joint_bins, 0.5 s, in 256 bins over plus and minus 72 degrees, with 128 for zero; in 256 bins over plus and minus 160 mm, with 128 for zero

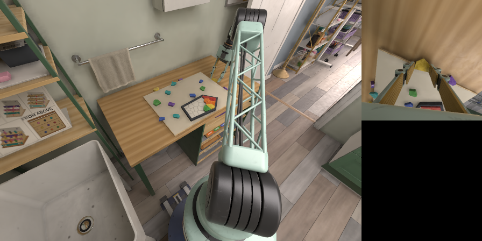R joints 50 72 46 12 75 19, 719 -716 40, 1 30 -95, -96 -27 -9, 54. Torso joints 160. Base. Camera 41 164 784, 50 -38 -77, -60 -80 0

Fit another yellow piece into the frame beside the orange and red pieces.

128 124 130 128 129 130 58 128 128 128 128
